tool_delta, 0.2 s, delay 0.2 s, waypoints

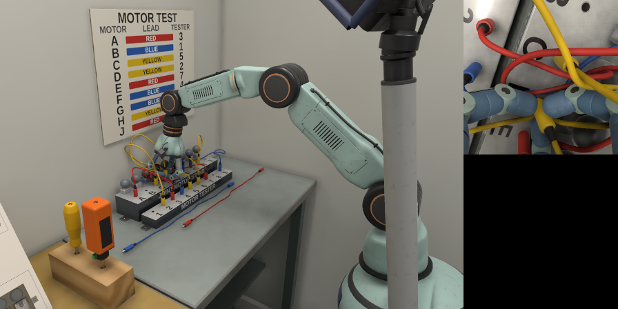R -197 513 1070, -16 99 -2, -78 -11 62, 8, tips 0 -12 132, 10 5 130, -10 7 131. Base. Camera 587, 1 37 93, 100 -3 0

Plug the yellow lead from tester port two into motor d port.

R499499502500501500492t500514489i484492487m518489485 B500500500
